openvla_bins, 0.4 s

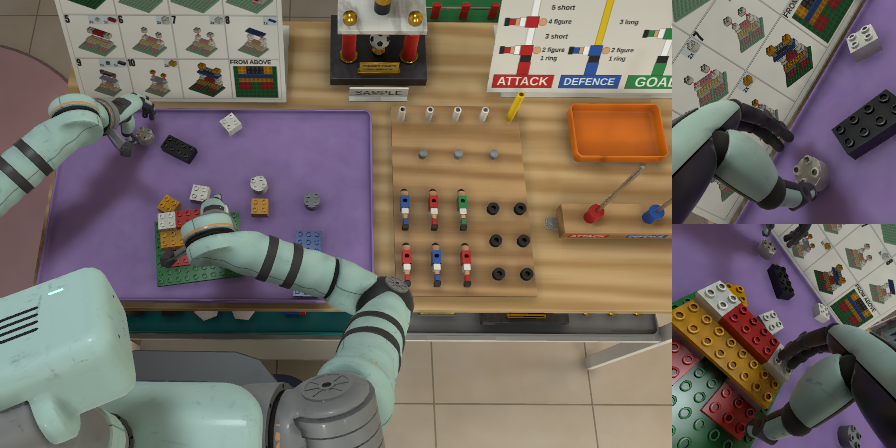R -213 12 1149, 0 42 91, -14 -90 41, 63, tips 12 1 104, 20 78 106, 5 77 105. L -378 -188 1233, 1 35 94, -35 88 -32, 44, tips 13 -11 104, 20 -68 106, 5 -68 105. Base. Camera 1949, 0 -35 -94

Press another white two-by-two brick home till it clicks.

127 128 129 129 128 128 201 128 128 128 128 128 127 128 129 128 128 128 128 128 128 128 140 128 128 128 128 128 128 128 128 128 128 128 128
